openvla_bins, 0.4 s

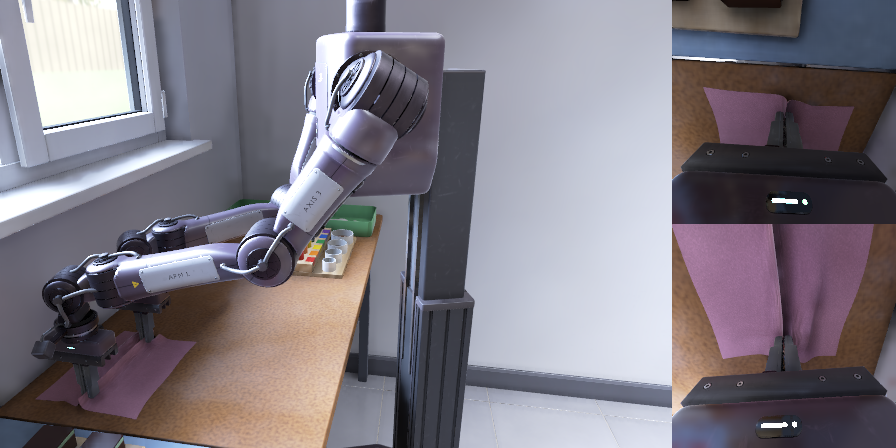R -421 248 1069, 0 95 32, -98 -7 18, 2. L -458 308 895, 0 94 33, -98 -7 19, 2. Base. Camera 606, 1 -95 -33

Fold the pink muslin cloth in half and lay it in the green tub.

130 110 122 128 120 153 7 130 110 122 129 120 153 7 128 128 128
